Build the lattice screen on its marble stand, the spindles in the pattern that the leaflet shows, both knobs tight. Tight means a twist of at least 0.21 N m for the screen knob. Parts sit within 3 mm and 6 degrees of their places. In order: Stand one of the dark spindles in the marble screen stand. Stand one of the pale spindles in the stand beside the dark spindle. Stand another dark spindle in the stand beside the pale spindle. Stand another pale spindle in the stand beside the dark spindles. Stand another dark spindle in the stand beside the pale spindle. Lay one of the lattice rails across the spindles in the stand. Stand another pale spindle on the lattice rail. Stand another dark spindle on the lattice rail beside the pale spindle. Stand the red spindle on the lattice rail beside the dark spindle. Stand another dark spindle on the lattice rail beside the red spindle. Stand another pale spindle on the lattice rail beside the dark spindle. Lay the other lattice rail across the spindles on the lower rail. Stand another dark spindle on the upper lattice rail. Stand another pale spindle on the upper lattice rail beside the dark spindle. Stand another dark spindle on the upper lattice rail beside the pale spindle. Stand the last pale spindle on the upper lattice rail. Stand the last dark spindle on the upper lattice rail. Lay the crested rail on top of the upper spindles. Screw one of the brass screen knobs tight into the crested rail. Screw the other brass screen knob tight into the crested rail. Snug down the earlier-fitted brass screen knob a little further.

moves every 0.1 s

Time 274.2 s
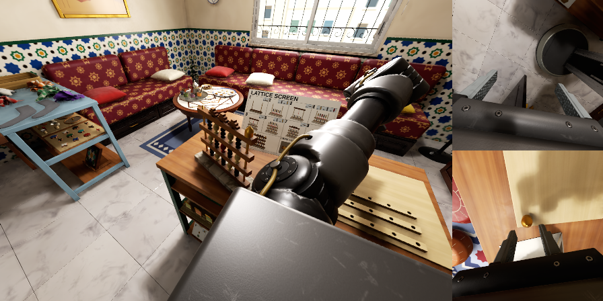C540 R635621397500600500458500409042e595534346 L416594247500600500596500473110e402486197 E438540

R500509501
R501519502
R500529502
R500532501
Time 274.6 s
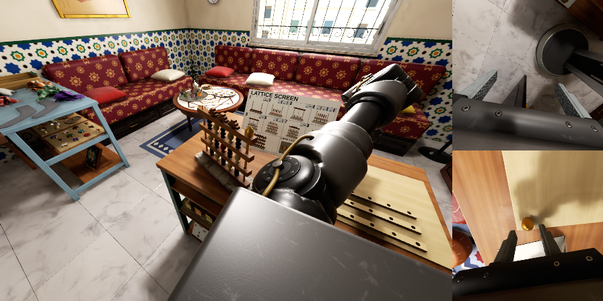C540 R635628397500600500458500409042e596539347 L416594247500600500596500473110e402486197 E438540

R500528500
R500521500
R500511500
hold
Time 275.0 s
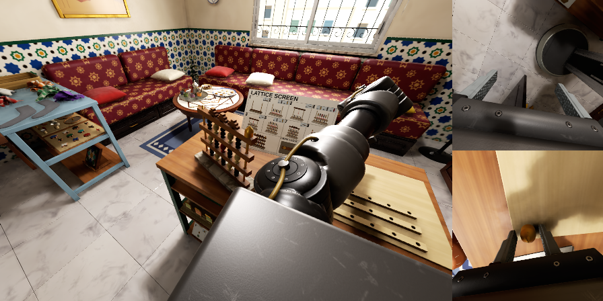C540 R635637397500600500458500409042e596545348 L416594247500600500596500473110e402486197 E438540

hold
R500499499500499500460
R500499499500499500460
R500499500500500500463
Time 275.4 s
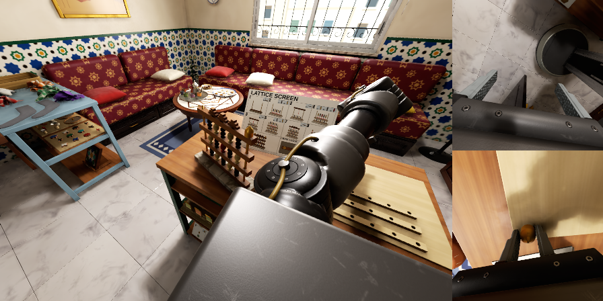C540 R635637397500600500459500409027e596545348 L416594247500600500596500473110e402486197 E438540

R500500500
hold
hold
R500489500
R500478500500499500500
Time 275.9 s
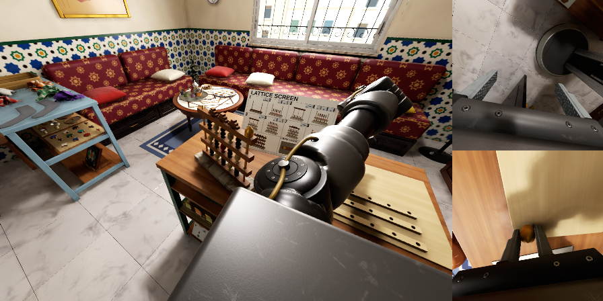C540 R635636397500600500458500409026e596544348 L416594247500600500596500473110e402486197 E438540

R500466499500494500500
R500460499500489500500
R500455499500484500500
R500453500500481500500
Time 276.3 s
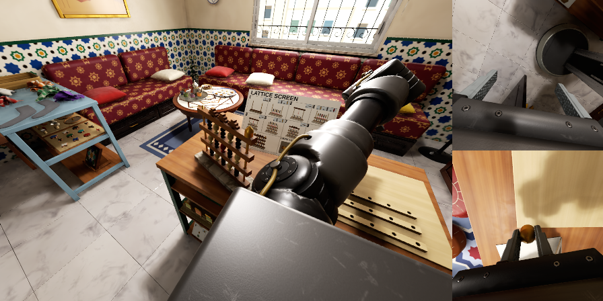C540 R635621397500600500471500404026e594533347 L416594247500600500596500473110e402486197 E438540

R500452500500480500500
R500453500500480500500
R500454500500480500500
R501454499500480501500
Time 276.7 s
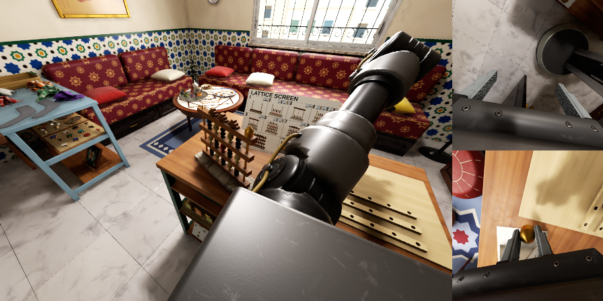C540 R635602397501600500498500400026e590521346 L416594247500600500596500473110e402486197 E438540

R500454500500480501500
R500456500500480500500
R497458500500480500500
R494459499500480500500
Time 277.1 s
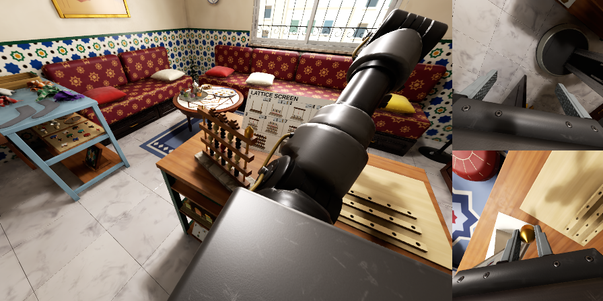C540 R635585397500600500526499403026e584512346 L416594247500600500596500473110e402486197 E438540

R490463499500480500500
R486466500501480500500
R482469500500479501500
R479472500500480501500
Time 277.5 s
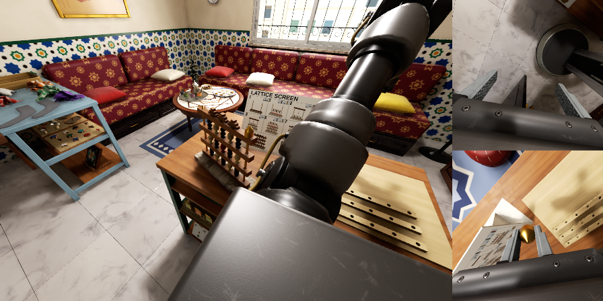C540 R629571398500600500552500415026e578502343 L416594247500600500596500473110e402486197 E438540

R475475500500480501500
R472477500500480500500
R469478500500480500500
R467481500500480500500
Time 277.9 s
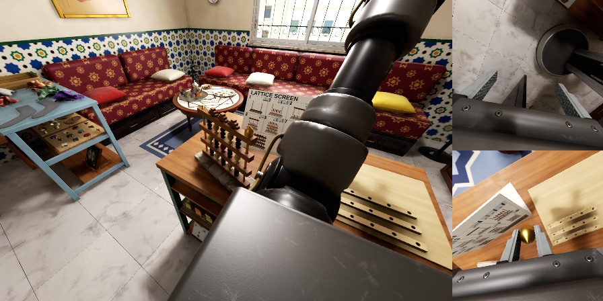C540 R619562398500600500574499432026e571492340 L416594247500600500596500473110e402486197 E438540

R465483500500480501500
R463485500500480501500
R460487500500480500500
R459489500500480500500
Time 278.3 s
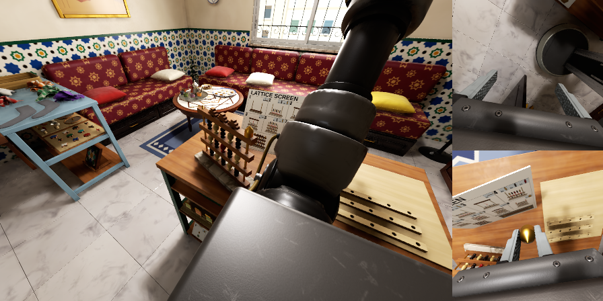C540 R604556398500600500589499455026e563484336 L416594247500600500596500473110e402486197 E438540

R461491500500482500500e492489491
R466492500500485501500e502496493
R468494499500486501500e506500496
R463495500500484501500e503500497
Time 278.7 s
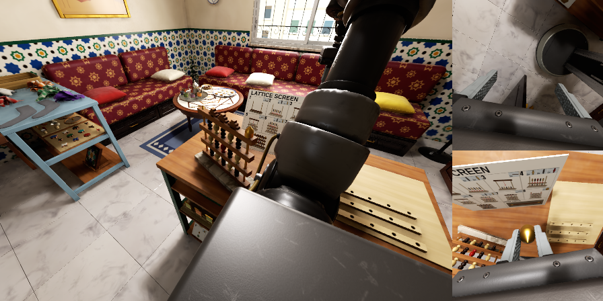C540 R590553398500600500597500477026e561481333 L416595247500600500596500473110e402486197 E438540

R455495500500482500500e501499498
R449495500500480500500e499499499
R447497499499480500500e497498500
R446499500499480500500e495498501
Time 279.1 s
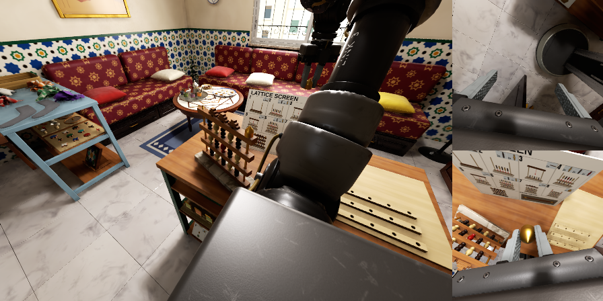C540 R571551399500600500600500503026e561480332 L416594247500600500596500473110e402486197 E438540

R448499501500481500500e493497502
R465500500500487501500
hold
hold
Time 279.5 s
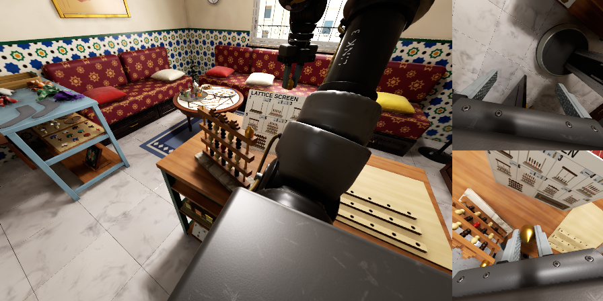C540 R556551399500600500598500522026e559480332 L416595247500600500596500473110e403486197 E438540

hold
hold
R499499500
hold
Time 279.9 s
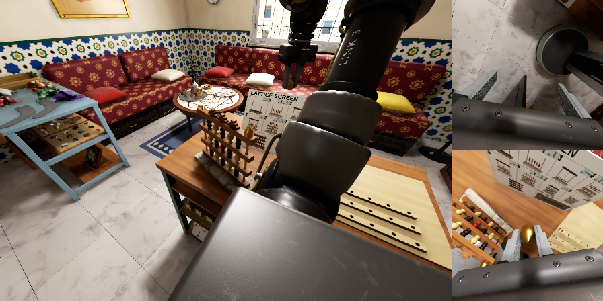C540 R556552399500600500598500521026e559480332 L416595247500600500596500473110e402486197 E438540

R498499500
R499499500
hold
hold
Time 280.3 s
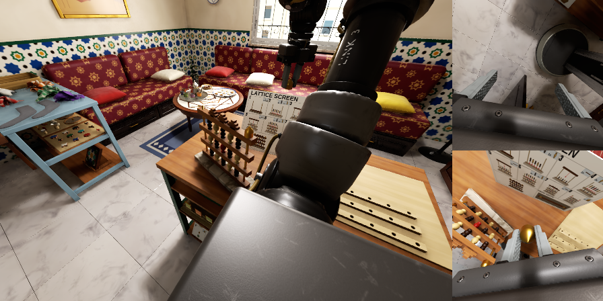C540 R556551399500600500598500521026e559480332 L416595247500600500596500473110e402486197 E438540

R478500500500492500500
R457500500500484500500e491501508
R445500500500480499500e487501510
R445501501500480500500e484501510
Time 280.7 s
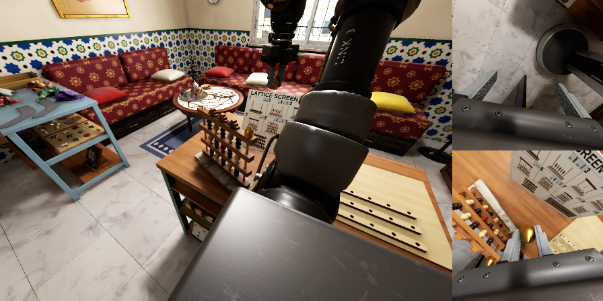C540 R540551399501600500591499541026e556480334 L416595247500600500596500473110e402486197 E438540

R447502501500480501500e483502512
R450502500500480501500e482502513
R453501500500480501500e480500511
R454501500500480500500e478501511
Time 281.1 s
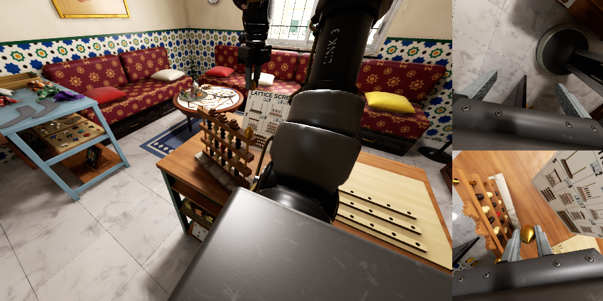C540 R520552400500600500576500564026e548480339 L416595247500600500596500473110e402486197 E438540

R454501500500479500500e478503512
R457501501500480501500
R459502501500480501500
R462502500500480500500e476503509
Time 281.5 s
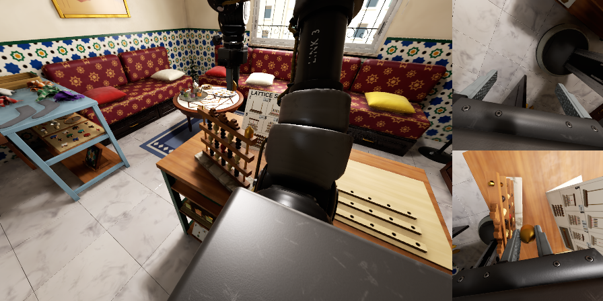C540 R503553400500600500556500583026e538481343 L416595247500600500596500473110e402486197 E438540

R464502500500480500500e477504509
R466502500500480501500e478505509
R468502501500480501500e479505508
R471502500500480500500e479503505
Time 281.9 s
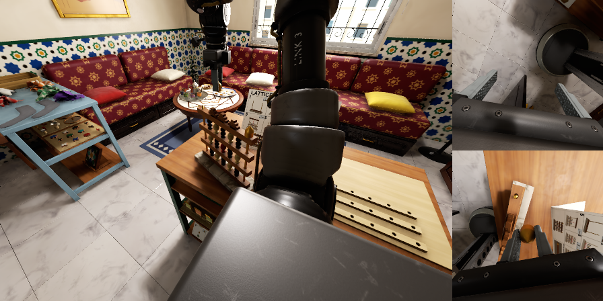C540 R490554401500600500530500595026e529482346 L416594247500600500596500473110e402486197 E438540

R473502500500479500500e479502504
R476502500500479500500e482504505
R480503501500480501500
R483503501500480501500
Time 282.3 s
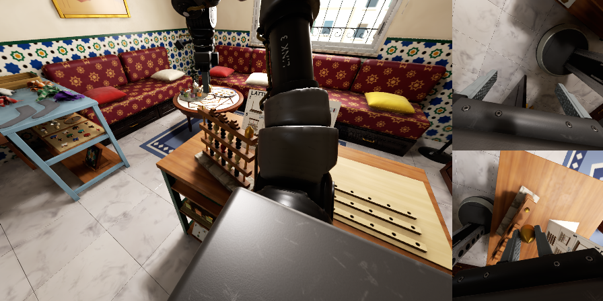C540 R481555401500600500502500600026e522484348 L416595247500600500596500473110e402486197 E438540

R486503501500480500500e489503502
R489503500500480500500e491504503
R493503500500480500500e495503503
R497504501500480500500e498502501
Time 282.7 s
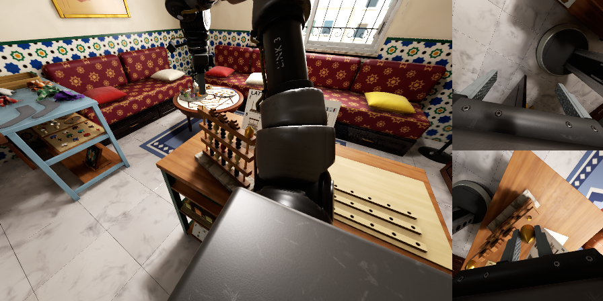C540 R477557401500600500474500597026e518485349 L416595247500600500596500473110e402486197 E438540

R499504501500480500500e499501501
R499504501500480500500e500503503
R499504501500480500500e501504505
R499505501500480500500
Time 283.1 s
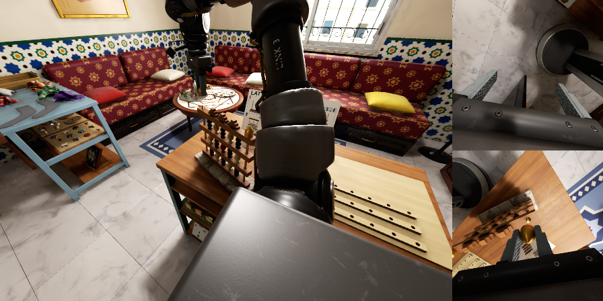C540 R476559402500600500448500586026e518486350 L416595247500600500596500473110e402486197 E438540

R499505500500480500500
R499505500500480500500
R499506500500481500500
R499508500500482500500
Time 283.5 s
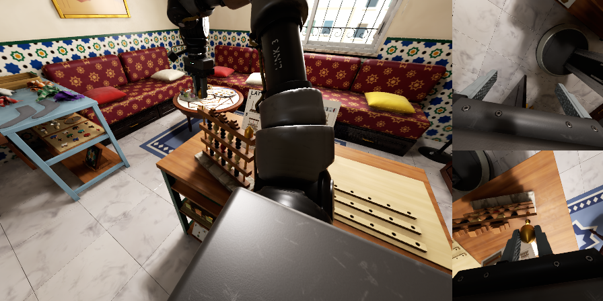C540 R476561402500600500427500569026e517486350 L416595247500600500596500473110e402486197 E438540

R500509501500486500500
R500509501500490500500
R500506500500495501500
R500502499
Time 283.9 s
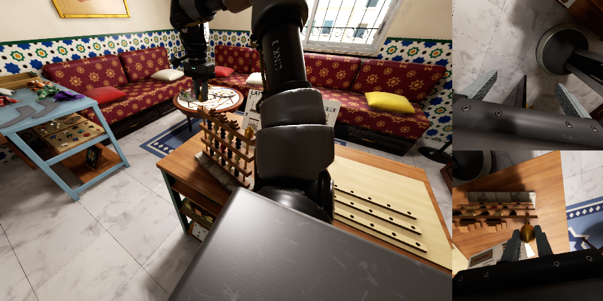C540 R476565402500600500420500559026e518486351 L416595247500600500596500473110e402486197 E438540

hold
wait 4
R501500500
hold
R501500499
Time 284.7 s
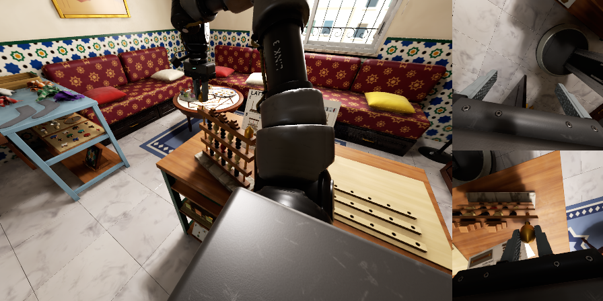C540 R476565402500600500420500560026e519487351 L416595247500600500596500473110e402486197 E438540

hold
hold
R500499500
R500501500500498499500
R500505500500496499500
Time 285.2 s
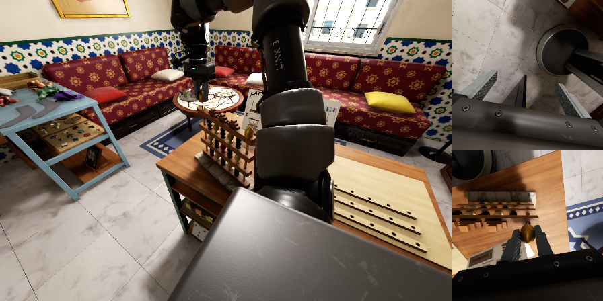C540 R476565402500600500419500558026e518486351 L416595247500600500596500473110e402486197 E438540

R499509499500495500500
R499510499500495501500
R500509499501496500500
R500508499
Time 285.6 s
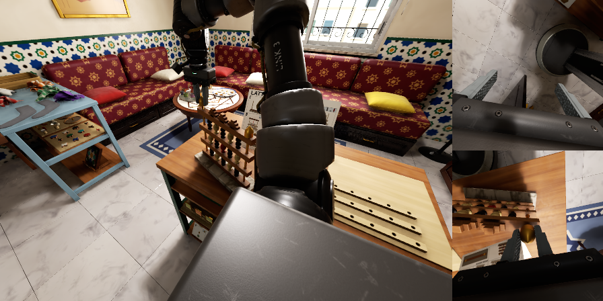C540 R475569402500600500415500553026e519488352 L416595247500600500596500473110e402486197 E438540

R500507499
R500508499
R500507500
hold
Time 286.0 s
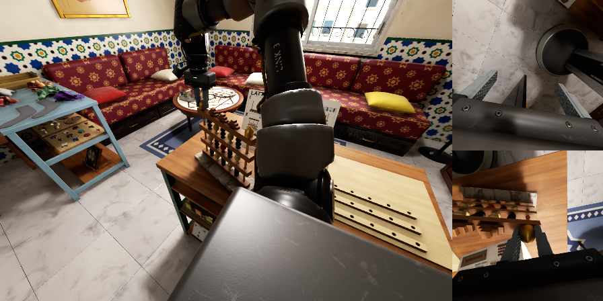C540 R476572402500600500415500553026e520489354 L416595247500600500596500473110e402486197 E438540

hold
hold
R500501500500523501500
R500501500500545501500e509515515
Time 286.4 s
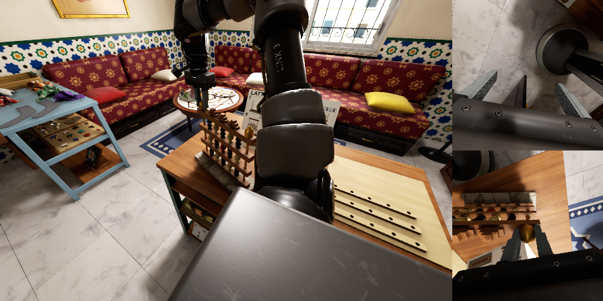C540 R476572402500600500427500568026e520489354 L416595247500600500596500473110e402486197 E438540

R500501500500558501500
R500501500500559501500
R500501500500560501500
R500501500500561500500
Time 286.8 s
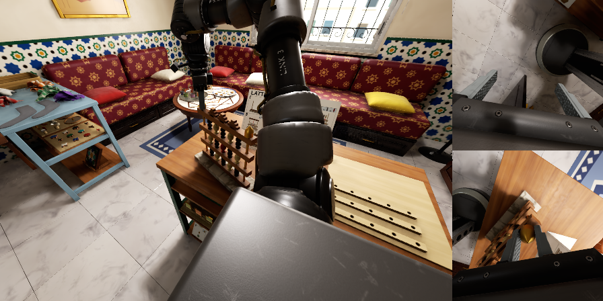C540 R476572402500600500498500600026e523494359 L416595247500600500596500473110e402486197 E438540

R500501500500560500500e501503503
R500501500500560500500
R500501499500560500500e501499499
R500501499500560500500
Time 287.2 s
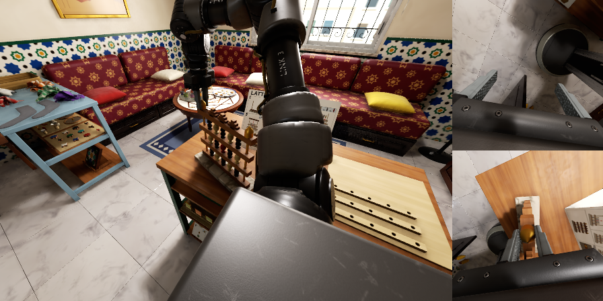C540 R475572402500600500572500570026e523496360 L416595247500600500596500473110e402486197 E438540

R500501499500560500500e501500499
R500501499500561500500e501501500
R500501499500560500500e501499499
R500501499500560500500e501499500
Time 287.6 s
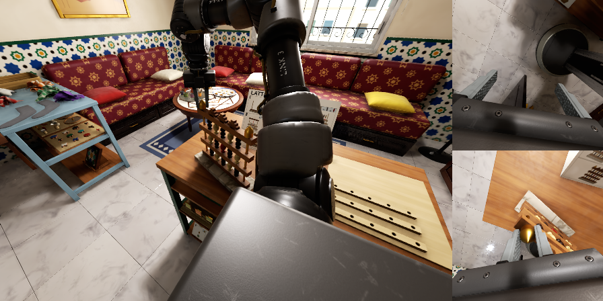C540 R476572402500600500600500495026e523495360 L416595247500600500596500473110e402486197 E438540

R500501499500560500500
R499501499500560501500e501500500
R499501499500560501500
R499501499500560500500e500500499
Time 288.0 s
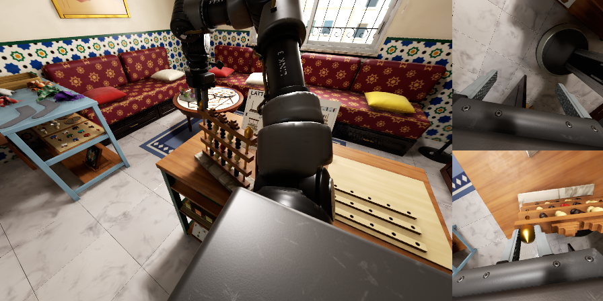C540 R476572402500600500565500424026e523495360 L416595247500600500596500473110e402486197 E438540

R499501499500560500500e501501501
R499501499500559501500e501500500
R499501499500559501500e501500500
R499501500500561500500
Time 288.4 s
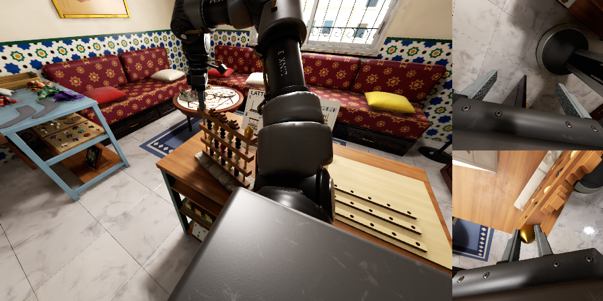C540 R476572402500600500489500401026e523495360 L416594247500600500596500473110e402486197 E438540

R499501500500561500500e500501501
R499501500500560500500e501500501
R499501500500560500500e500498499
R499501500500560500500
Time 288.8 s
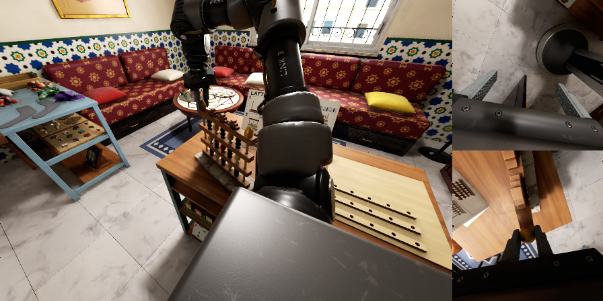C540 R476572402500600500420500441026e523496360 L416595247500600500596500473110e402486197 E438540

R499501500500560500500
R499501500500556500500e501502502
R499501500500537500500
hold
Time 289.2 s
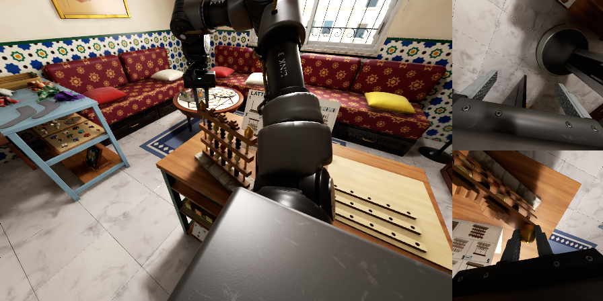C540 R476572402500600500400500499026e523496361 L416595247500600500596500473110e402487197 E438540

hold
hold
R499501500500500500510
hold
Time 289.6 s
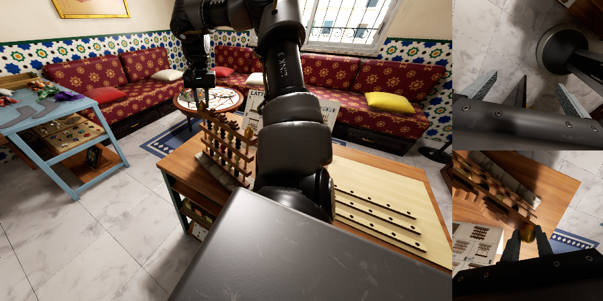C540 R475572402500600500400500501035e523497361 L416595247500600500596500473110e402487197 E438540

hold
hold
R501499500500496500500
R501499500500478500500
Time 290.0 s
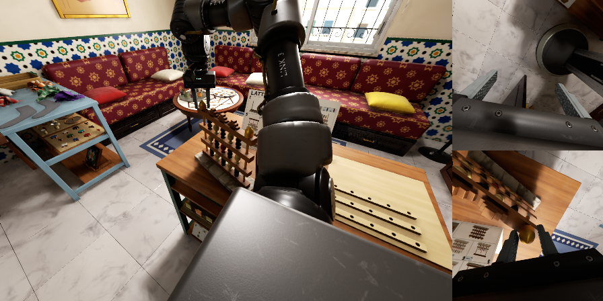C540 R476572402500600500400500496036e523497361 L416595247500600500596500473110e402487197 E438540

R500499500500458500500
R499499500500445500500
R500500500500442500500
R500500499500442500500
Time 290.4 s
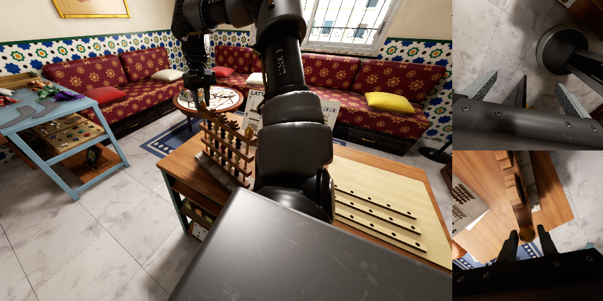C540 R476572402500600500428500430036e522494358 L416595247500600500596500473110e402487197 E438540

R500500499500443500500e500496496
R500499500500443500500e501500499
R500500500500443500500e502502501
R500500500500442500500
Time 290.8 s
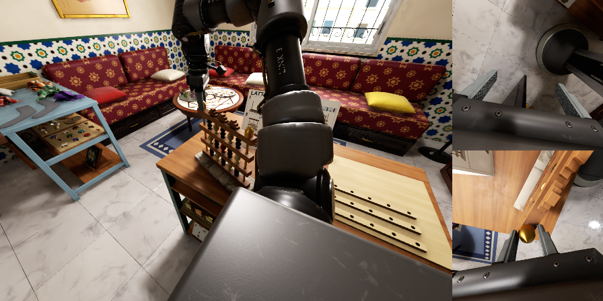C540 R475572402500600500499500400036e522493357 L416595247500600500596500473110e402486197 E438540

R500500500500443500500e501500500
R500499500500443500500e501501500
R500500500500442500500e501502501
R500499500500443500500e501500500
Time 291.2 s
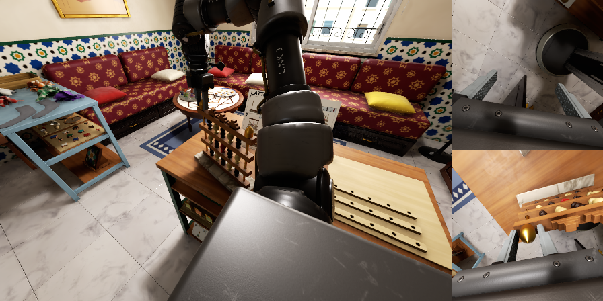C540 R475572402500600500570500429036e522492357 L416594247500600500596500473110e402486197 E438540

R500499500500443500500
R500499500500442500500e501500500
R500500499500442500500e501501500
R500500500500442500500e502502501
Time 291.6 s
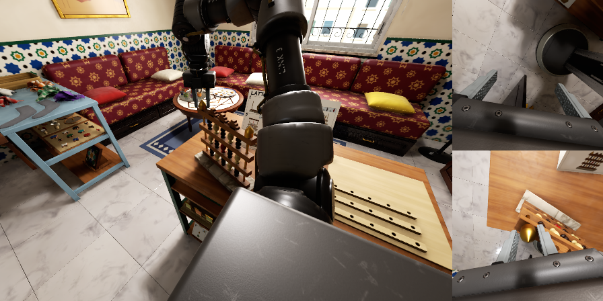C540 R476572402500600500600500500036e522492357 L416595247500600500596500473110e402486197 E438540

R500500500500442500500e501501500
R500500500500442500500e500500500
R500500499500442500500e501500500
R500499499500442500500e500499499
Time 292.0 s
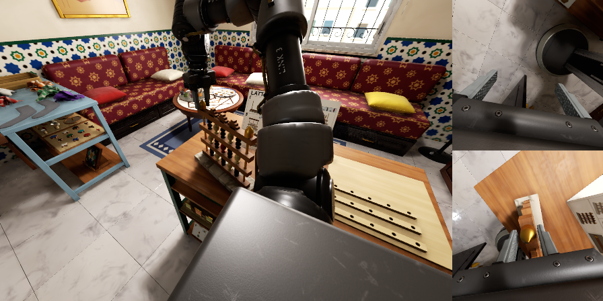C540 R475572402500600500570500571036e522492357 L416595247500600500596500473110e402486197 E438540

R500499500500442500500e501500500
R500500500500442500500e501501500
R500500500500443500500e500500500
R500500500500443500500e501500500
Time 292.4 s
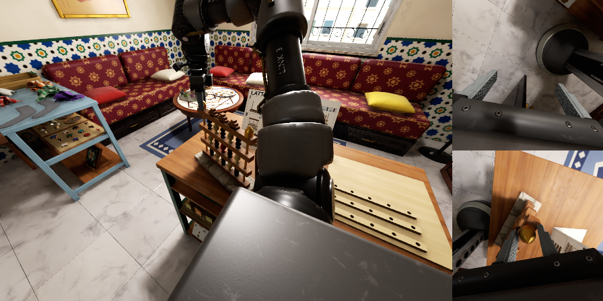C540 R475572402500600500499500600036e522492357 L416595247500600500596500473110e402486197 E438540

R500499500500442500500e500499499
R500500500500442500500e501500500
R500500500500442500500
R500500500500442500500
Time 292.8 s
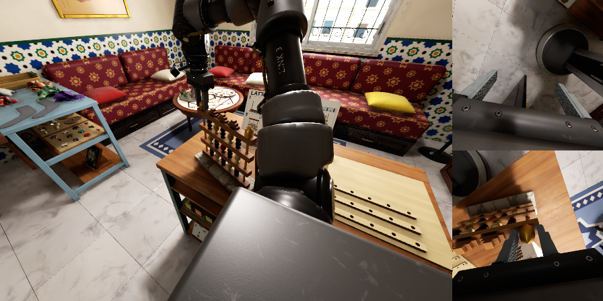C540 R475572402500600500428500569036e522492357 L416595247500600500596500473110e402486197 E438540

R500499499500446500500
R500499499500465500500
R500500499500485500500
Re502503502
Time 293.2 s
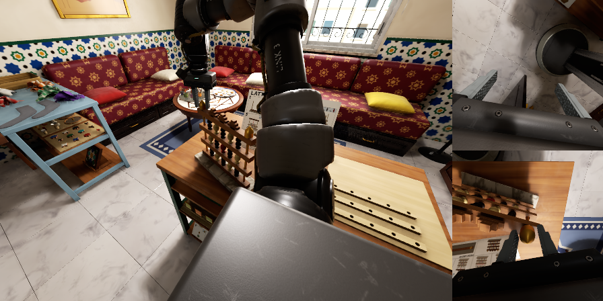C540 R475572402500600500406500534036e520489354 L416595247500600500596500473110e402487197 E438540

R501500501500500500482
hold
hold
hold
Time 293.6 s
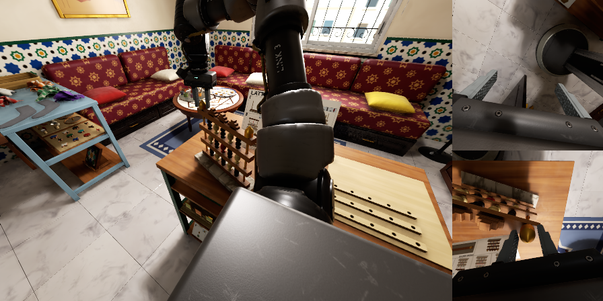C540 R476572402500600500406500534036e520490355 L416595247500600500596500473110e402486197 E438540

hold
hold
hold
hold
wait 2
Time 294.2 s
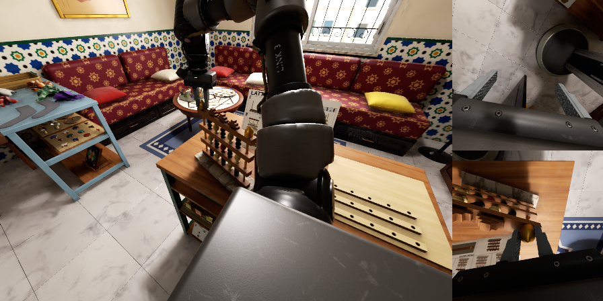C540 R476572402500600500406500534027e520490355 L416595247500600500596500473110e402486197 E438540

R499500500500522500500
R499500500500544500500
R499500500500555500500
R500500500500557500500
